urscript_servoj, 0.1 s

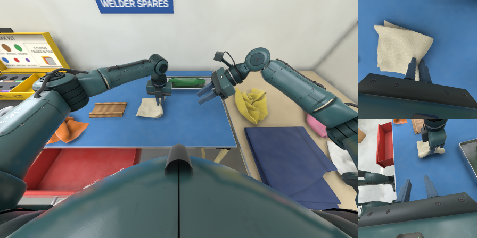R joints 61 45 -56 101 102 -71 -42, 469 -87 959, 1 71 -70, 100 -1 0, 34. L joints 80 16 -89 66 78 -88 49, 558 97 840, 1 8 -100, -3 -100 -9, 10. Torso joints 356. Base. Head 0 52. Camera 105 0 1277, 62 0 -78, 0 -100 0
servoj([1.0707, 0.7886, -0.9809, 1.7696, 1.7823, -1.2398, -0.7391]) # right
rq_move(176) # right
servoj([1.3928, 0.2785, -1.5446, 1.1455, 1.3612, -1.5380, 0.8465]) # left
rq_move(233) # left
set_torso([0.356])
set_base([0.000, 0.000, 0.0000])
set_head([-0.0004, 0.8994])

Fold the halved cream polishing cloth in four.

servoj([1.4053, 0.2849, -1.5363, 1.1551, 1.3681, -1.5549, 0.8464]) # left
rq_move(242) # left
set_base([0.000, 0.000, 0.0001])
